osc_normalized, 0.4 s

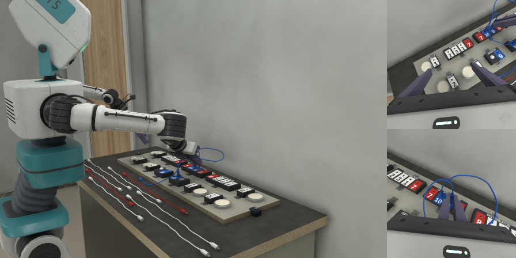R 643 -49 76, 72 30 -63, 38 -92 0, 11. L 542 258 143, 53 -23 -82, -39 -92 0, 128. Base. Camera -234 -1322 554, 55 81 -21, 82 -56 -3

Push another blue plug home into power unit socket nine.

[-0.001, -0.004, -0.073, 0.000, 0.000, 0.000, 1.00, 0.000, 0.000, 0.000, 0.000, 0.000, 0.000, -1.00, 0.000, 0.000, 0.000]
